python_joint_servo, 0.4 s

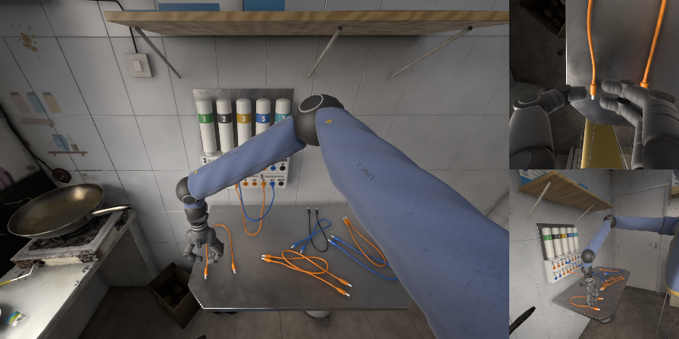R joints 103 -12 -121 94 -55 16 -87, 589 273 55, -9 -2 -100, 22 -98 0, 20, tips 0 -22 159, 15 21 160, -15 21 160. Torso joints 714. Base. Head 7 31. Camera 148 11 773, 85 11 -52, 13 -99 0
arm.servo_j([1.801, -0.213, -2.119, 1.632, -0.963, 0.278, -1.519])
arm.gripper.move(0.020)
arm.move_thumb(0.000, -0.022, 0.159)
arm.move_index(0.015, 0.021, 0.160)
arm.move_middle(-0.015, 0.021, 0.160)
torso.move(0.714)
base.move(0.000, 0.000, 0.000)
head.move(0.130, 0.537)

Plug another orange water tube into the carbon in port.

arm.servo_j([1.697, -0.212, -2.105, 1.556, -1.021, 0.212, -1.613])
arm.gripper.move(0.021)
arm.move_thumb(0.000, -0.023, 0.159)
torso.move(0.710)
head.move(0.129, 0.538)
